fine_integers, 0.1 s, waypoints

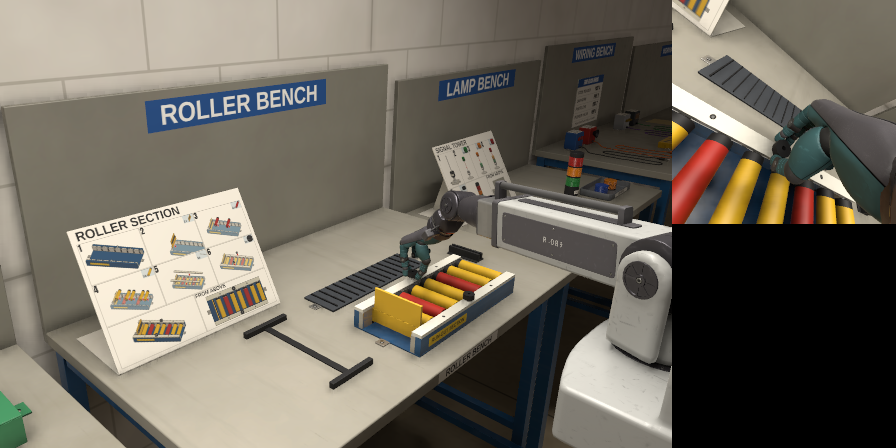R 651 -144 71, 0 0 -100, 100 -6 0, 19, tips 15 30 122, 24 63 123, 6 65 123, -8 29 69, -17 31 61. Base. Camera -162 934 704, 66 -66 -35, -70 -71 1
65130,-14402,7139,-22906,-21498,-79,1922,1499,2967,12182,2352,6265,12286,593,6514,12275,-837,2943,6850,-1741,3076,6080,0,0,0

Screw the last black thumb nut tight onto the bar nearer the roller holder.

65130,-14402,7139,-27270,-15751,-26,328,1621,4282,11776,2248,5557,12083,602,5778,11984,-814,2933,6266,-1641,3076,5880,36,0,-1
